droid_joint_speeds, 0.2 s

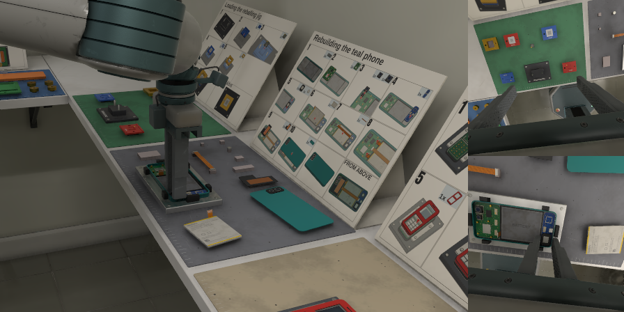R joints 86 49 -104 117 -100 77 -112, 523 -248 856, 0 0 -100, 3 -100 0, 25. L joints 99 48 -86 111 -80 98 -115, 555 247 1073, 0 0 -100, 0 -100 0, 128. Torso joints 713. Base. Camera 229 -1166 1314, 38 85 -38, 92 -39 4

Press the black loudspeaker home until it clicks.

[0.02, 0.00, 0.01, 0.00, 0.03, 0.02, -0.01, 1.00, 0.00, 0.00, 0.00, 0.00, 0.00, 0.00, 0.00, 0.00, 0.000, 0.000, 0.000, 0.00]
